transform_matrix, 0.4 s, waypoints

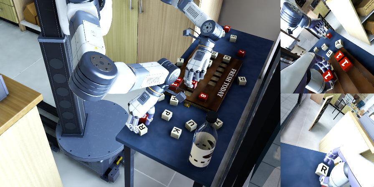R 273 -429 794, 0 0 -100, -81 -59 0, 38, tips 15 20 124, 24 73 125, 6 73 125, -10 41 66, -21 39 60. L 481 -199 807, 4 -15 -99, 57 82 -10, 26, tips 16 -25 124, 24 -67 125, 6 -65 124, -11 -43 56, -22 -42 51. Base. Camera 257 -1086 1588, 1 72 -69, 100 1 3
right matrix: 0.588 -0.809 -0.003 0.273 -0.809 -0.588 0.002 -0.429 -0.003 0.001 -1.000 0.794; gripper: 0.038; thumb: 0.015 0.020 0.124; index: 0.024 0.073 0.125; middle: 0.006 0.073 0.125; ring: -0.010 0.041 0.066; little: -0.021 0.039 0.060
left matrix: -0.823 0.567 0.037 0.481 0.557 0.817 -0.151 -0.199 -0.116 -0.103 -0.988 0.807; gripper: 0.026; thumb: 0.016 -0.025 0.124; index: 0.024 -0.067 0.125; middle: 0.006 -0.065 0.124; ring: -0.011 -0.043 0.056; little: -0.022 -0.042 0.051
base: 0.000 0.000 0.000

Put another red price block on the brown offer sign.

right matrix: 0.588 -0.809 -0.003 0.274 -0.809 -0.588 0.002 -0.429 -0.003 0.001 -1.000 0.785; index: 0.024 0.074 0.125; ring: -0.010 0.041 0.065
left matrix: -0.825 0.564 0.035 0.480 0.555 0.820 -0.139 -0.195 -0.107 -0.095 -0.990 0.801; gripper: 0.010; thumb: 0.018 -0.040 0.120; index: 0.022 -0.056 0.122; middle: 0.005 -0.061 0.122; ring: -0.011 -0.043 0.055; little: -0.021 -0.041 0.052
